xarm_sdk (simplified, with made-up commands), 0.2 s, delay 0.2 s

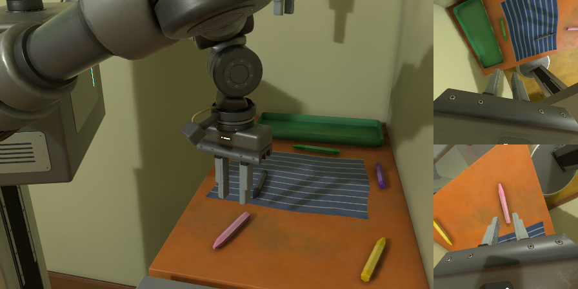R 405 -229 934, 0 0 -100, -81 59 0, 29. L 555 121 1185, 0 0 -100, -79 -62 0, 26. Base. Camera 337 -831 1283, 6 92 -40, 100 -8 -2
right.set_servo_cartesian([404.6, -229.3, 933.9, -180.0, 0.4, -125.9])
right.set_gripper_position(223)
left.set_servo_cartesian([555.0, 120.6, 1185.5, 179.8, 0.0, -51.9])
left.set_gripper_position(198)
base.move(0.0, 0.0, 0.0)

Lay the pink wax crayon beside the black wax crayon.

right.set_servo_cartesian([400.1, -238.2, 933.4, -180.1, -0.2, -126.6])
left.set_servo_cartesian([555.6, 121.3, 1185.0, 179.8, 0.0, -51.9])
base.move(0.1, 0.0, 0.0)
